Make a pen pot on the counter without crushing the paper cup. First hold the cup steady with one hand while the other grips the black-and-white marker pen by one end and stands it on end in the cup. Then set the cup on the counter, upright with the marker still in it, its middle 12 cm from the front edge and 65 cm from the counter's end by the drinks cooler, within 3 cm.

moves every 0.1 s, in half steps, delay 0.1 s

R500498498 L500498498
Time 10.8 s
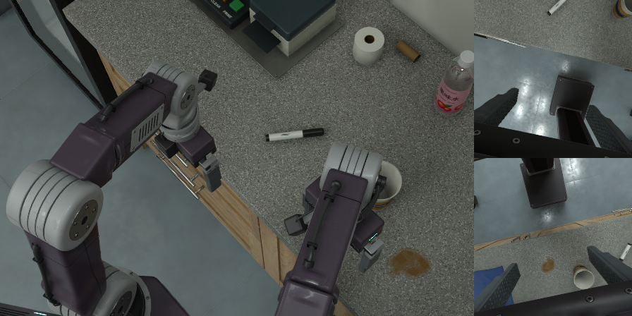C566 R524774335500600500434500575110e502706276 L463789376500600500566500425110e433699324

R500502498 L500502498
R499512496e500512500 L500512498e500512500
R499526496e500528498 L499524496e500528498
R500536498e500540500 L499536496e500540498
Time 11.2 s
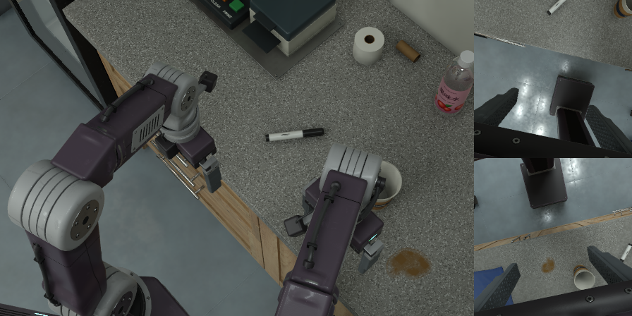C566 R524776335500600500434500575110e502707276 L463791376500600500566500425110e434700324

R500546498e500542500 L502546498e500542502
R500552498e500542500 L502552498e503542504
R502548498e500542500 L500548498e500542502
R502542498e500542500 L500542498e500542500
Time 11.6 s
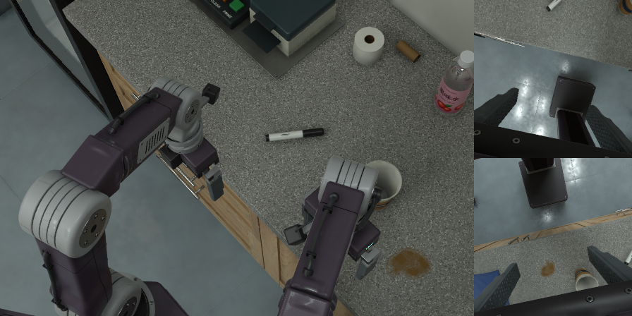C566 R524786335500600500434500575110e502716276 L463801376500600500566500425110e434708325

R499540496e500542498 L500540498e500542498
R499540496e500542498 L499540496e500542498
R499540496e500542500 L499540496e500542498
R500540498e500542500 L500540498e500542500
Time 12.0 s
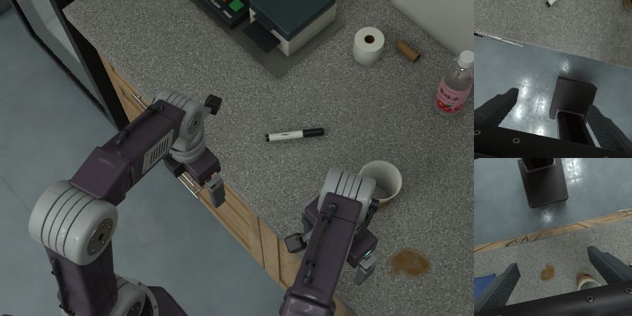C566 R524795335500600500434500575110e502725276 L463810376500600500566500425110e434717325

R500540498e500542500 L500540498e500542500
R500540498e500542500 L500538498e500542498
R500540498e500542500 L500538498e500542498
R500540498e500542500 L500540498e500542500
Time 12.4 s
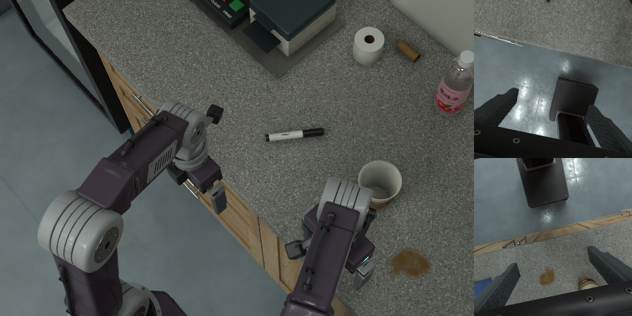C566 R524804335500600500434500575110e502734276 L463819376500600500566500425110e434726325

R499538496e500542500 L500538498e500542500
R499536496e500542498 L499536496e500542498
R500528498e500542500 L499528496e497542495
R500518498e500530500 L500518498e497528496
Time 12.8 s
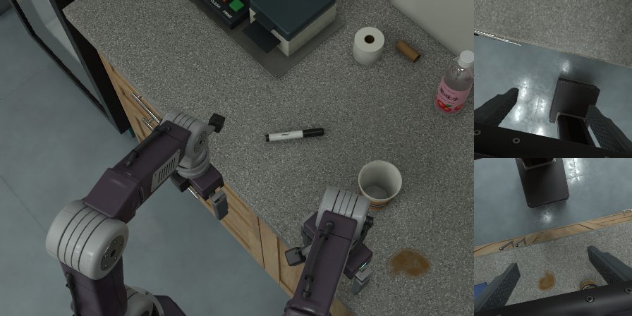C566 R524812335500600500434500575110e502743276 L463827376500600500566500425110e434735325

hold
hold
hold
hold
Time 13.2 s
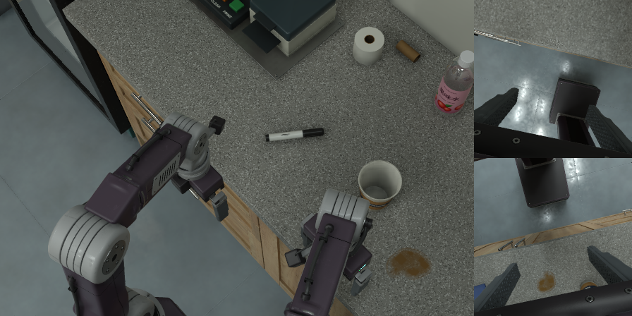C566 R524814335500600500434500575110e502746276 L463829376500600500566500425110e433739324

hold
R511506506502512510500 L506500511502504498500
R524516516506524521500 L515502523503508493500
R534524524508534529500 L522504538504512491500
R537526529507540533500 L526504546506514489500
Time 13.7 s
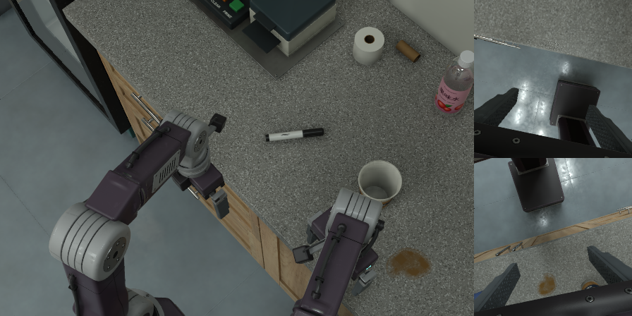C566 R526815337493600502441494580110e505748278 L464829379502600501564499423110e434739326

R539528531507544535500 L527506552505516487500
R539528533510544537500 L528508555507516486500
R538526533512544536500 L528508555507516486500
R538526533512544536500 L530508555509518486500
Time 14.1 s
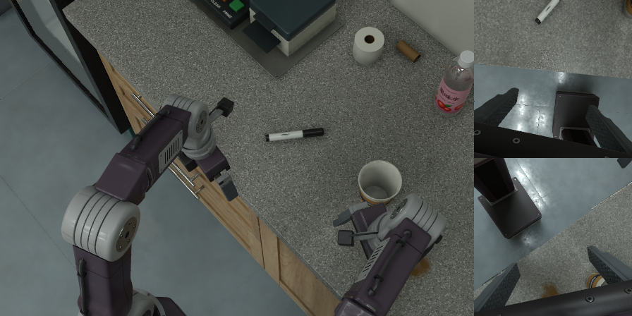C566 R534821344470594513471478593110e518757283 L470831390511599503555496416110e437741333

R538528533509544535500 L530508555509518486500
R538528535509544535500 L530510555507518484460
R538528537509544535500 L529512553507518484460
R538530537510544537500 L527512554507516486460
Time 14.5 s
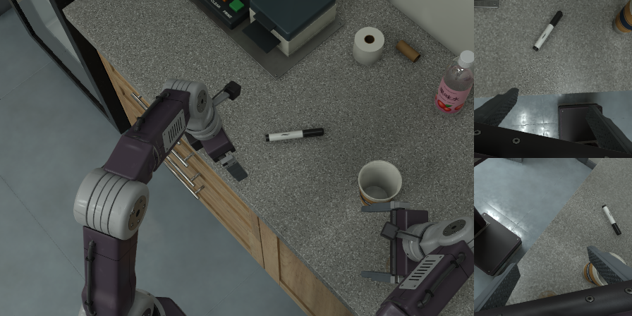C566 R542827351453583531509469595110e530766284 L476833402522597505543495410110e439745343

R536530537510546537500 L529514553507516486460
R534530538511546534500 L529516551509516484480
R532532538511544534500 L529520551509518484500
R530534539509544535500 L529524549507518484500
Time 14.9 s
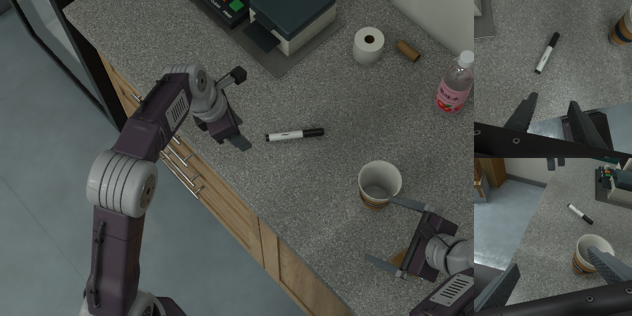C566 R551834360447566553547471583110e538775284 L483836414533594506531496405050e441751352

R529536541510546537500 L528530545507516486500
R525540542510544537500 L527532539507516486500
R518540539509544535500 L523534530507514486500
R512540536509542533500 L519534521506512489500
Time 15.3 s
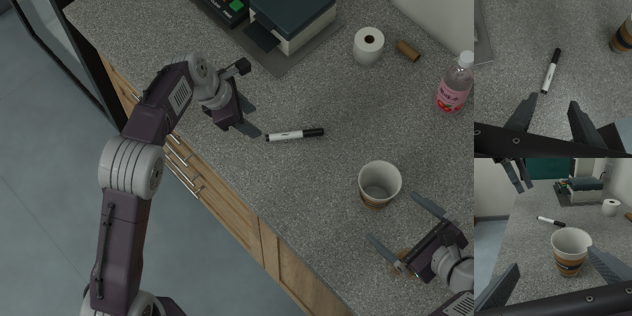C566 R557842369452548573577483561110e543783283 L489843424543590505518497402050e442759363

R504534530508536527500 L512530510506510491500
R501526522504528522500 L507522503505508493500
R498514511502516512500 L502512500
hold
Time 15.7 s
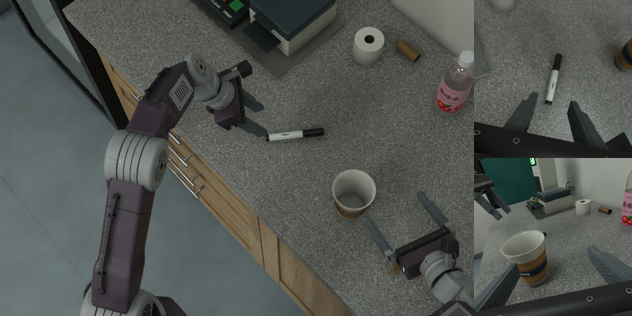C566 R559849376464535587592499539110e543786285 L492849427549587505510500400050e443764367

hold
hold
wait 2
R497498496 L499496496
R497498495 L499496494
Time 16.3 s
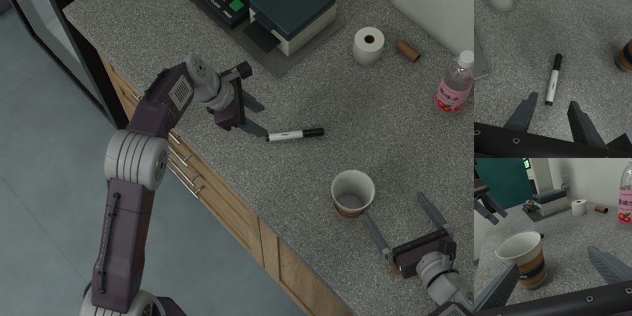C566 R559850376466534588593500536110e543786285 L492850428549587505509500400050e443765368

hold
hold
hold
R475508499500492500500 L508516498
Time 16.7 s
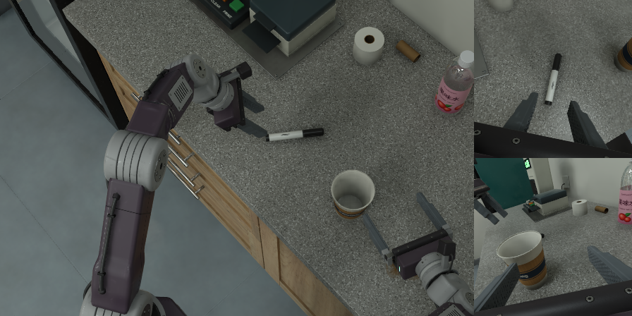C566 R559850376466534588593500536110e543786285 L492850427549587505509500400050e442764367

R447518503500484500500 L515534501500500498500
R430528515500478500500 L519548502
R424532528500476500500 L517554503
R432532539500482500500 L516556501
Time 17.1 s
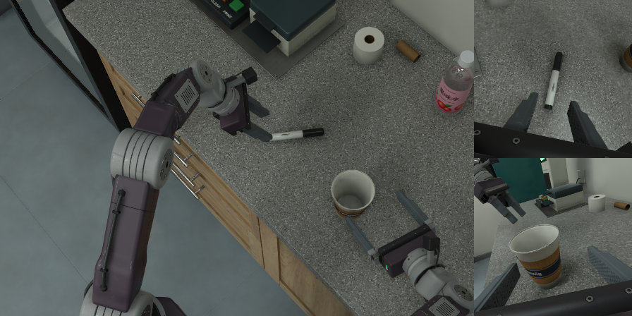C566 R548854378456534583588500547110e542789288 L495858428550587504509500400050e444768370

R447528542 L515552501
R463520536 L510544500
R475512528500500500463 L506534499
R489504515 L504526497
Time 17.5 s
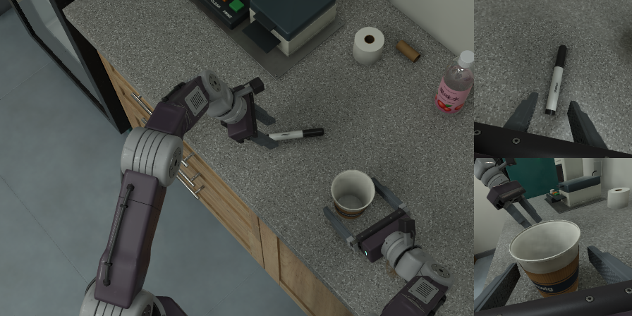C566 R537860387451534580585500553110e538796295 L498869429550586504509499400050e447775374

R496500503 L503520495
hold
hold
hold
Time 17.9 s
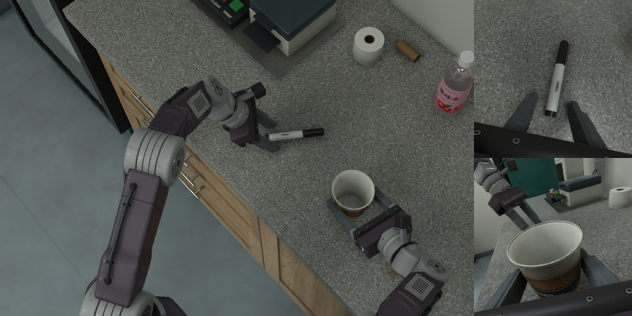C566 R537860389451535580585500553076e537798296 L498872428550586504509500400050e448778375

hold
L500498498
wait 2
L499498496500500500460
L499498496500500500460
L500498498500500500460
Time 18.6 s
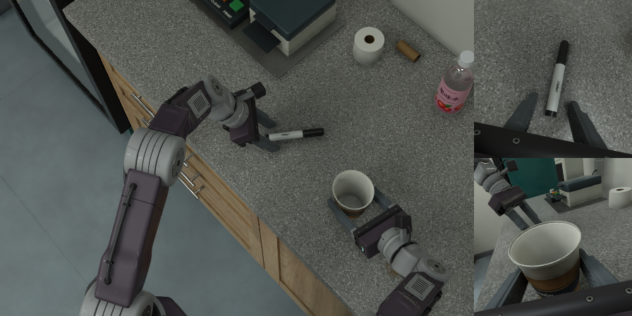C566 R537860389451535580585500552074e537798296 L498872428550586504509500400050e448778375

L500498498502500500460
L499498496502500500484
hold
L499494496498500500500
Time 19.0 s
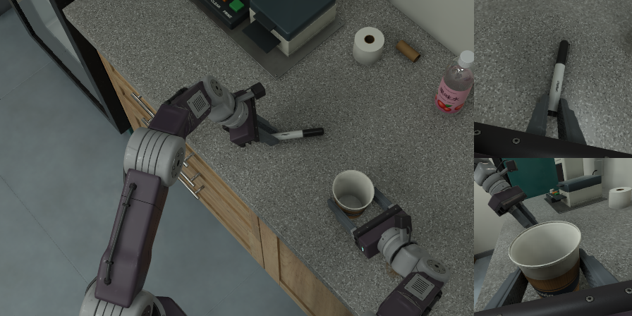C566 R537860389451535580585500552074e537797296 L498872429550586505510500400016e448777375

L500474492494496501500
L503454483488490502500
L508440468477478507500
L511438455467468509500
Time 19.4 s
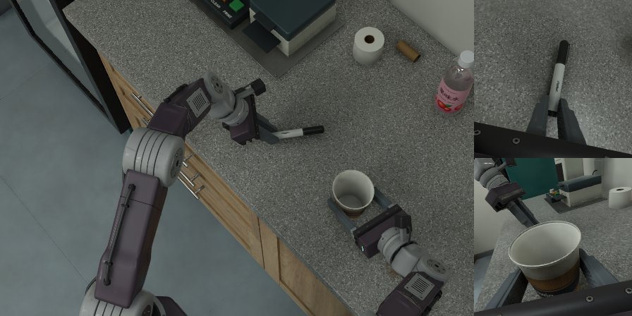C566 R537860389451535580585500552074e537798296 L499866426549587502515494401016e448773372

L514436448461464510500
L517436445459462509500
L521436445459462509500
L525436446459462509500
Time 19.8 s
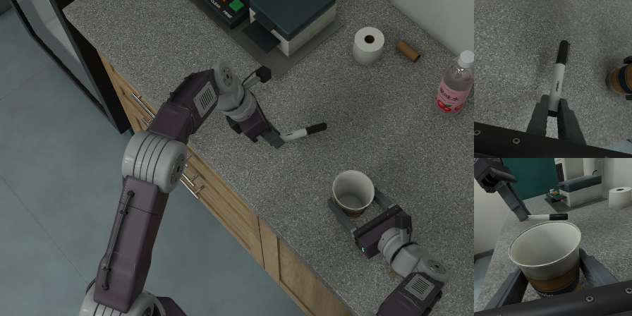C566 R537860389451534580585500552074e537798296 L501855418544589492539473412015e449768368

L527436445457462511500
L530436447457462511500
L534438448459462509500
L536440450458462507500
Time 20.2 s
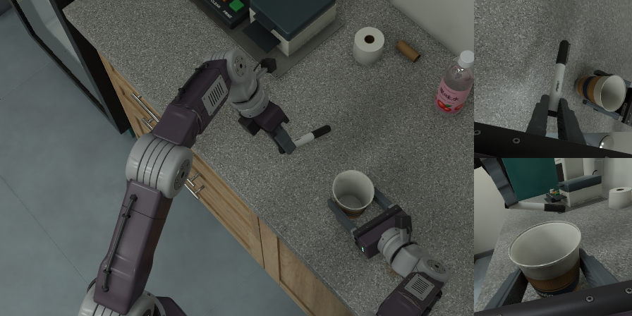C566 R537860389451534580585500552074e537798296 L507842407541589478563455437015e452766366

L537442451459462509500
L538444455459462509500
L539448459459462509500
L539452461459460509500
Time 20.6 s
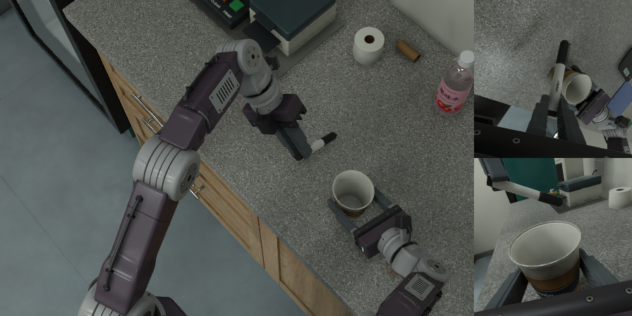C566 R537860389451534580585500552074e537797296 L514830398543583465580447472015e455768365

L539454463459460509500
L540456467458462507500
L539462471458462507500
L538468476459462509500
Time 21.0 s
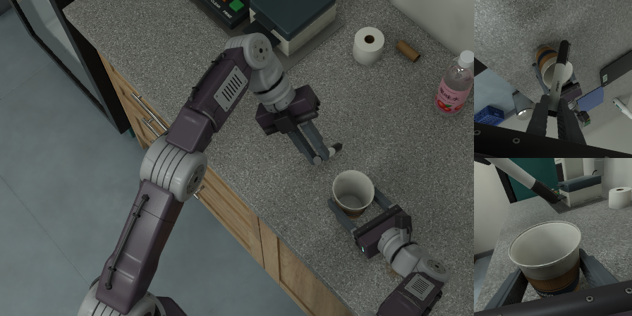C566 R537860389451534580585500552074e537797296 L523820391549574455586451512015e457770366

L536472478459462509500
L535474481461460508500
L531480483461460508500
L530486486461462508500
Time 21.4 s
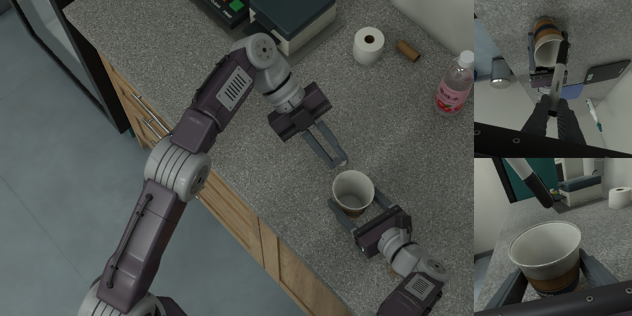C566 R537860389451534580585500552074e537797296 L532814386559562449579468553015e458770365

L529492490461462508500
L525496493463464510500
L519500494469470508500
L513502495477476505500
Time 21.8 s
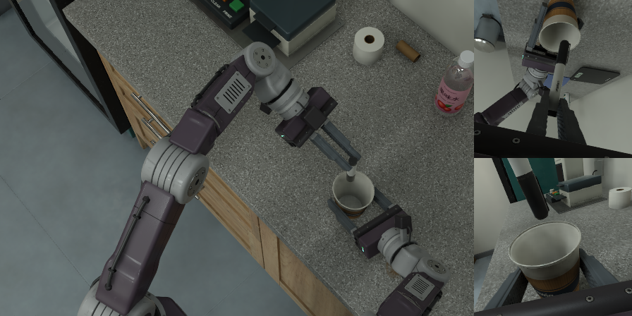C566 R537860389451534580585500552074e537797296 L537813385568553450564490576015e458769364

L505502497488486502500
hold
hold
hold
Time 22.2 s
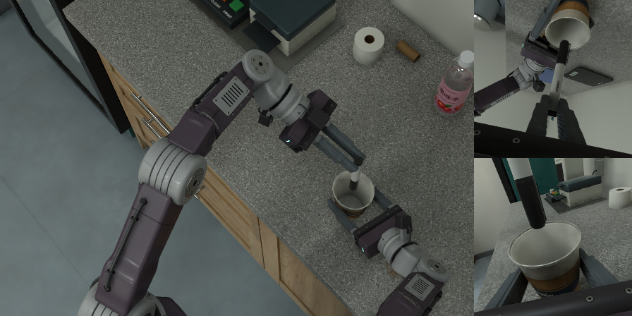C566 R537860389451534580585500552074e537797296 L539813384572550452555500583015e457767363

L499528496
L499560496500500500500
L500584498
L498596500
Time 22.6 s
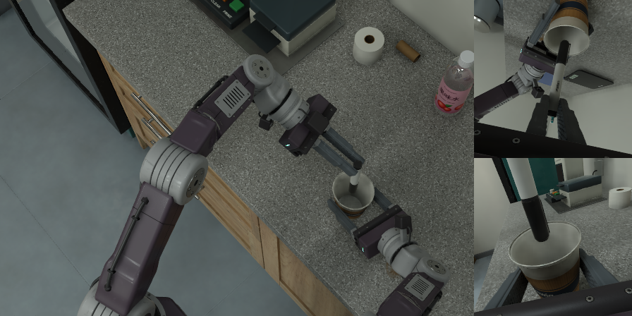C566 R537860388451534580585500552074e537797296 L539822384572550452556500583015e458770365

L498592500
L498580498
L499558496
L499538496
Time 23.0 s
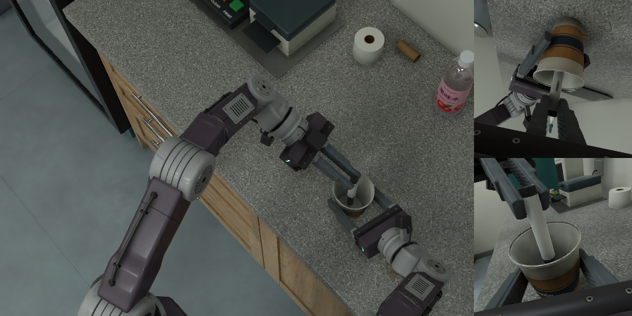C566 R537860389451535580585500552074e537797296 L539839385572549452556500583015e460776368

L499518496
hold
hold
L498500498500500502520
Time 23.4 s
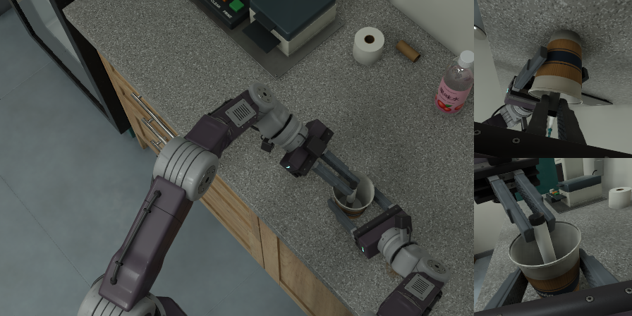C566 R537860389451534580585500552074e537797296 L539844385572550452556500583015e461779369

hold
hold
L499498496
L498492498
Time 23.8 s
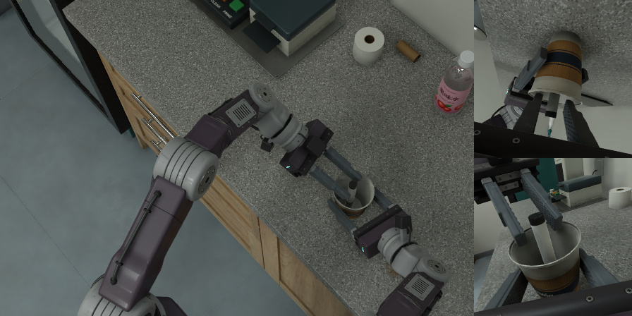C566 R537860389451534580585500552074e537797296 L539844385572550452556500583035e461779369

L491466504
L482436510
L476412511
R498496498 L472400514
